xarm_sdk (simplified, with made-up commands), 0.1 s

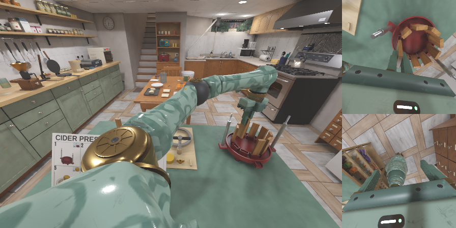R 298 -395 270, 0 1 -100, -57 -82 -1, 110. L 586 436 220, -1 1 -100, 100 -7 -1, 11. Base. Head 72 31. Camera 92 86 554, 27 81 -51, 95 -31 0
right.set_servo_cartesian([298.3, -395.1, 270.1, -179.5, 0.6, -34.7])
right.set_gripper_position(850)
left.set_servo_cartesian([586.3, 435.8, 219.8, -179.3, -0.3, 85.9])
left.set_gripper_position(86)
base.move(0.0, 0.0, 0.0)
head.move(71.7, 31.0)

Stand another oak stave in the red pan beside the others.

right.set_servo_cartesian([298.1, -395.3, 270.1, -179.5, 0.6, -34.7])
left.set_servo_cartesian([585.8, 436.1, 175.3, -179.5, -0.1, 85.7])
left.set_gripper_position(1)
base.move(0.1, 0.0, 0.0)
